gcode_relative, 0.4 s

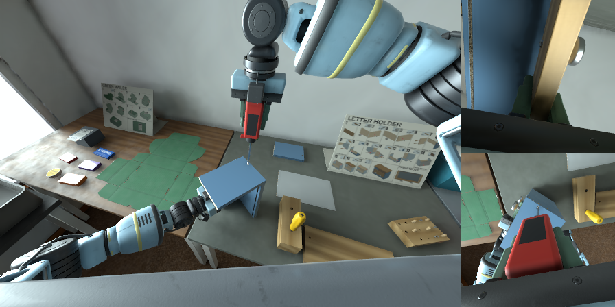R 472 -82 1193, 1 0 -100, -29 -96 -1, 42. L 475 -20 878, 49 -87 1, 87 49 -1, 16. Base. Head -3 45. Camera 126 -4 1421, 71 -4 -70, -5 -100 0

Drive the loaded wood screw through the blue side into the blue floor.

T1 G91 G1 X-0.4 Y0.0 Z-0.2 A0.0 B0.0 C0.0 S32.1
T2 G91 G1 X0.1 Y-0.6 Z5.5 A-0.4 B0.0 C-0.1 S0.0
